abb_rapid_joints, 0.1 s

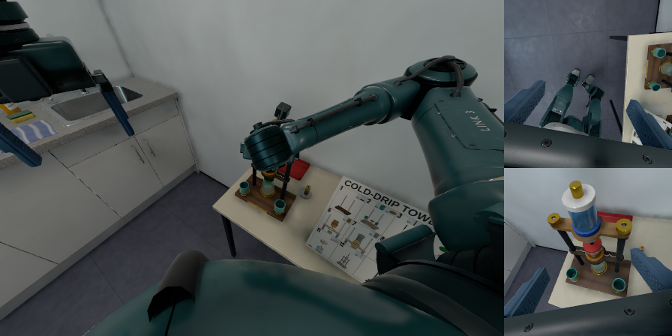R joints 101 40 -104 134 48 -105 119, 441 -190 362, 68 -35 -65, -46 -89 0, 110. L joints 121 40 -89 104 -61 104 -93, 389 152 514, 0 0 -100, 33 -94 0, 110. Torso joints 475. Base. Head -18 45. Camera 107 -26 665, 67 -22 -71, -32 -95 0
T_ROB_R: MoveAbsJ [101.0,39.7,-104.1,134.2,48.4,-105.1,119.3], vmax, fine, tool0;
T_ROB_R: g_MoveTo 110.0;
T_ROB_L: MoveAbsJ [121.4,40.2,-89.1,104.3,-61.1,103.6,-92.6], vmax, fine, tool0;
T_ROB_L: g_MoveTo 110.0;
Set_torso [475.0];
Set_base [0.0,0.0,0.0];
Set_head [-18.4,44.9];

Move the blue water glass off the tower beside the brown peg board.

T_ROB_R: MoveAbsJ [100.9,39.6,-104.2,134.0,48.4,-105.1,119.2], vmax, fine, tool0;
T_ROB_L: MoveAbsJ [121.3,40.3,-89.2,104.2,-61.1,103.7,-92.8], vmax, fine, tool0;
Set_base [-7.1,-25.5,2.0];
Set_head [-18.5,44.9];
